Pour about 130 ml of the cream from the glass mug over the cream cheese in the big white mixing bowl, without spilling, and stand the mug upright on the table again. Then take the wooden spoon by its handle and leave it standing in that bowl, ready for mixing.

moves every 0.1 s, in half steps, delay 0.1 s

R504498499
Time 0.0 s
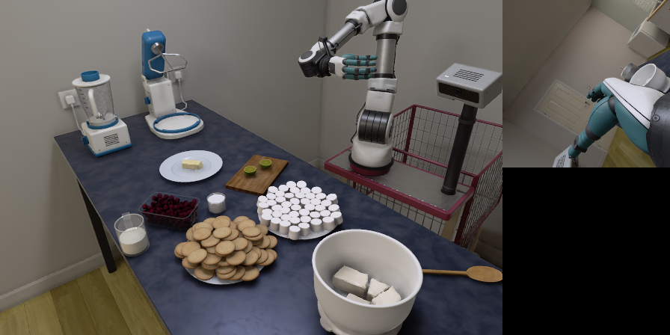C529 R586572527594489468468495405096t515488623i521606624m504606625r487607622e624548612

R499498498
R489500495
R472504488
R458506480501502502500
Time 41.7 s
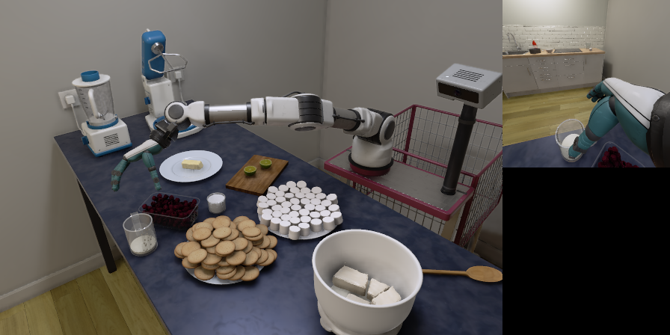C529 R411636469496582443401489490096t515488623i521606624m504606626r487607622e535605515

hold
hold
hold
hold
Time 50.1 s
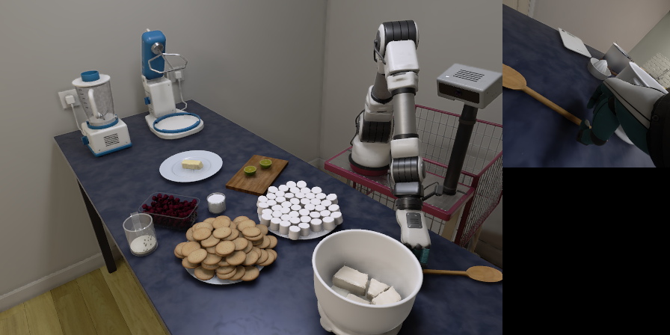C529 R593674422499600491487491401015t517526606i517568608m506544575r490540566e599556521

hold
R502500499
R503506498
R505518497500498500500
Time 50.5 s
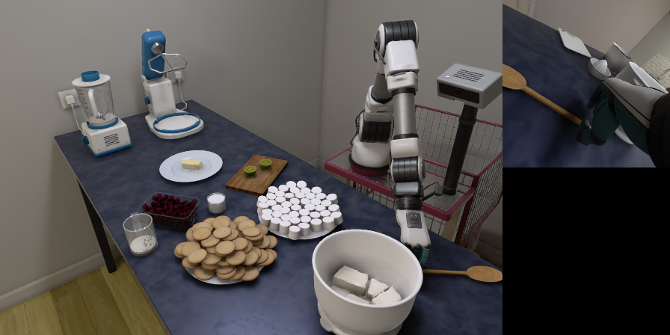C529 R593674422499600491487491401015t517526606i517568608m506544575r490540566e599556521

R505528497500496500500e470518481
R503530498e469518480
R502526499
R503520501
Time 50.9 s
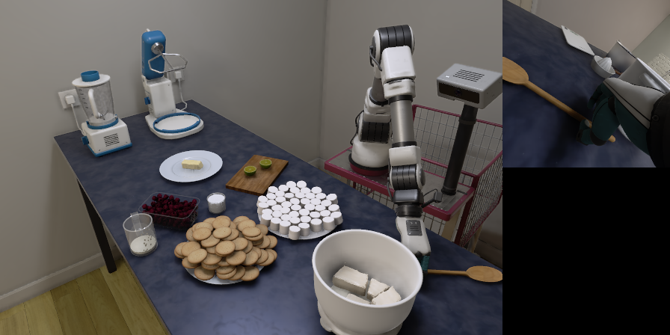C529 R593679421499600491489491401015t517526606i517568608m506544575r490540566e595559517

R501514502
R501506502
R501500502
hold
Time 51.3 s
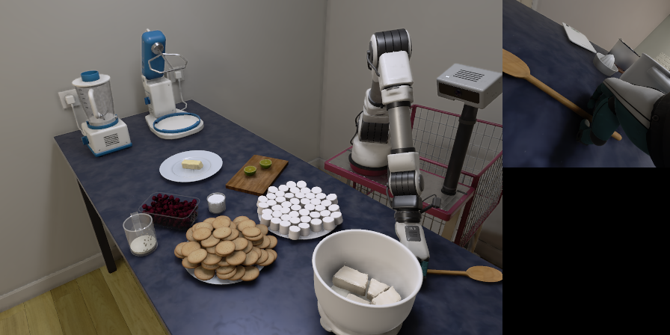C529 R594683421499600491489491401015t517526606i517568608m506544575r490540566e593561515

hold
Rt500502500i500498500
Rt500504500i500495500
hold
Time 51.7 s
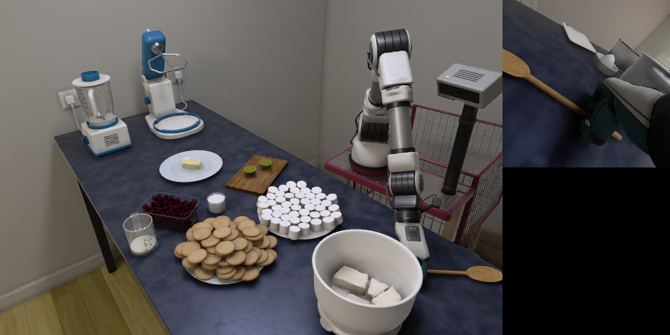C529 R594683421499600491489491401014t517527606i517568608m506544575r490540566e593561515

Rt501503500i501495500
Ri501495500
Rt500502500i500495500
Rt500502500i500495500
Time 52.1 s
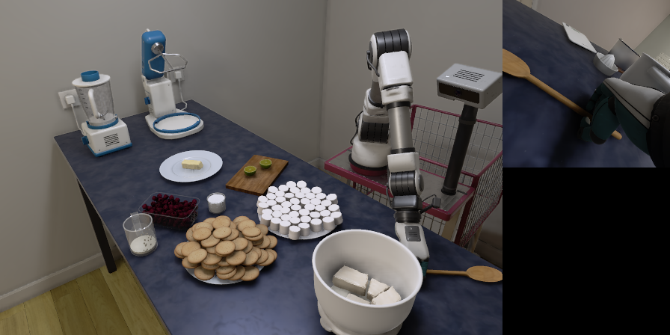C529 R594683421499600491489491401007t518531606i518562608m506544575r490540566e593561515

Rt500503500i501495500
Rt500503501i501495500
Rt500503499i500496498m500500499r500500499
Rt501509495i502491493m500500497r500500497
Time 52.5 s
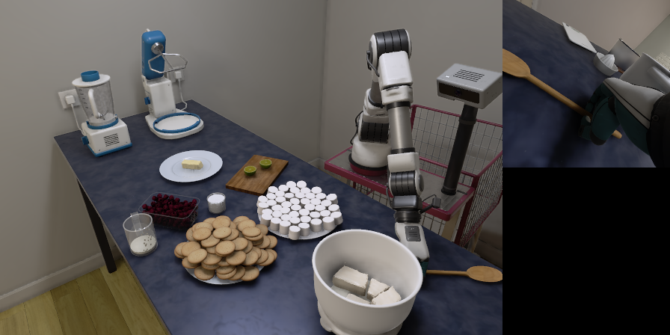C529 R594683421499600491489491401002t518533606i519557609m506544575r490540566e593561515

Rt502515490i503486489
Rt502516491i503485490m500500497r500500497
Rt502516492i502484491m500500497r500500497
Rm500500497r500500497
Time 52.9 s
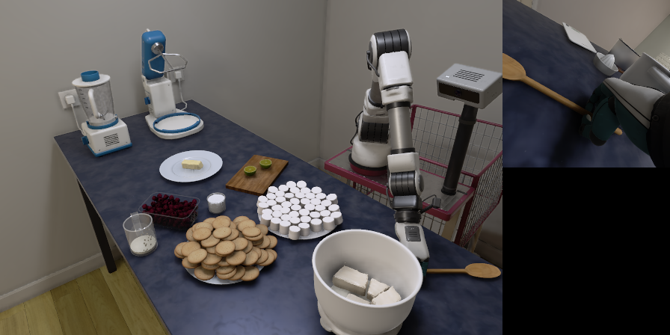C529 R594683421499600491489491401000t518535605i519556607m506544571r490540563e593561515

Rm500500497r500500497
Rt502516491m500500497r500501497
hold
R501492502m500500497r500501498
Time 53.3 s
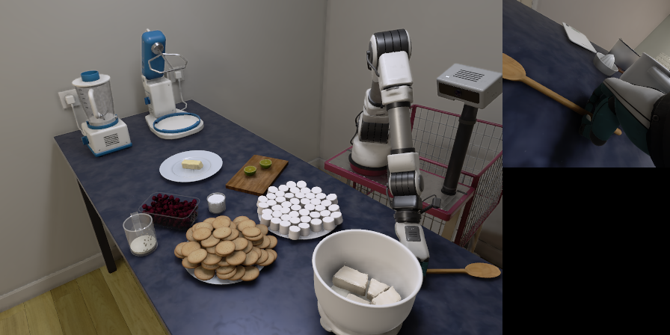C529 R594683421499600491489491401000t517535606i520555608m506544567r490541559e593561515

R501486502
R501476502499500503500
R503468501502500506500t503516491m500501498r500501499
R503456501503500512500
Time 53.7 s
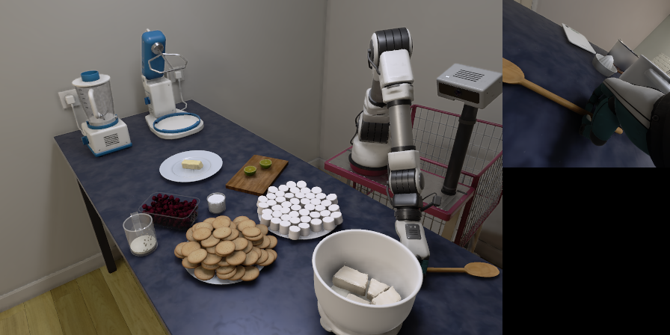C529 R593681421498600491489491401000t517535605i520555608m506544565r490542557e595560516

R503446501502500518500
R503442501504500519500
R503444501502500518500
R503454501502500513500
